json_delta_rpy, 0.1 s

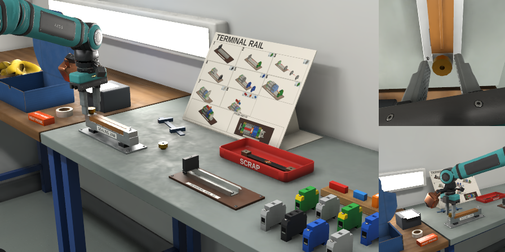R 652 -33 72, 0 0 -100, -92 38 0, 36. Camera -1008 -910 635, 90 30 -32, 31 -95 -3

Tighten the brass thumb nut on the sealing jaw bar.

{"arm": {"grip": 0.00}}
